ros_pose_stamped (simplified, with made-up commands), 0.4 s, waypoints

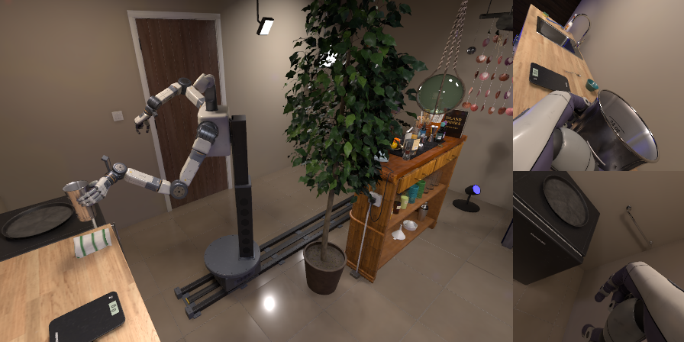R 550 -145 1253, 12 -27 -96, 92 40 0, 20, tips 15 22 124, 15 72 126, 6 43 74, -10 41 65, -21 39 59. L 638 551 1173, 83 52 -21, 53 -85 -1, 88, tips 14 6 124, 20 -99 126, 4 -94 126, -13 -94 122, -28 -93 108. Base. Camera -125 1660 1801, -5 -90 -44, -100 6 -2
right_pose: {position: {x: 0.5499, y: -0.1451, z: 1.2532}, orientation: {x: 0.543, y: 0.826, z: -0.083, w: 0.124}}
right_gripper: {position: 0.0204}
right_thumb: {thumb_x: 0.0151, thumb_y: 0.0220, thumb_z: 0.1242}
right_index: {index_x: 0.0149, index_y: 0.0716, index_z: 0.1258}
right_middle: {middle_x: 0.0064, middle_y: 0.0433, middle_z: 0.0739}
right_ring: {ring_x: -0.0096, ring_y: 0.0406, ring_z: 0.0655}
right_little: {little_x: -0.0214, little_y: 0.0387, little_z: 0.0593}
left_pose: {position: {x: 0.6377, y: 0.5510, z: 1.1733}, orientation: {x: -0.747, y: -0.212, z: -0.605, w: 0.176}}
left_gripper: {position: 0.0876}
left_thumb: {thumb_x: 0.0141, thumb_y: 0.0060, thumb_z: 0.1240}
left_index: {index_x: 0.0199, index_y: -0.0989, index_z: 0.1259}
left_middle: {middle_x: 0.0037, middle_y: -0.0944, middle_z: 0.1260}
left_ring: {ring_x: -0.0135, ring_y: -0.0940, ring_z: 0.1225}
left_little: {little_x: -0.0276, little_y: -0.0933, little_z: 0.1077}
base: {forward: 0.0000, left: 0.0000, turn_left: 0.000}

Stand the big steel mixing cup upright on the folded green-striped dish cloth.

right_pose: {position: {x: 0.5475, y: -0.1469, z: 1.2539}, orientation: {x: 0.543, y: 0.826, z: -0.080, w: 0.125}}
right_gripper: {position: 0.0207}
right_thumb: {thumb_x: 0.0144, thumb_y: 0.0221, thumb_z: 0.1242}
right_index: {index_x: 0.0148, index_y: 0.0717, index_z: 0.1258}
right_middle: {middle_x: 0.0063, middle_y: 0.0432, middle_z: 0.0739}
right_ring: {ring_x: -0.0096, ring_y: 0.0406, ring_z: 0.0656}
right_little: {little_x: -0.0206, little_y: 0.0389, little_z: 0.0585}
left_pose: {position: {x: 0.6354, y: 0.5492, z: 1.1759}, orientation: {x: -0.746, y: -0.212, z: -0.606, w: 0.177}}
left_gripper: {position: 0.0727}
left_thumb: {thumb_x: 0.0147, thumb_y: -0.0210, thumb_z: 0.1260}
left_index: {index_x: 0.0203, index_y: -0.0893, index_z: 0.1278}
left_middle: {middle_x: 0.0048, middle_y: -0.0816, middle_z: 0.1250}
left_ring: {ring_x: -0.0134, ring_y: -0.0899, ring_z: 0.1227}
left_little: {little_x: -0.0279, little_y: -0.0946, little_z: 0.1069}
base: {forward: 0.0164, left: 0.0112, turn_left: 0.020}
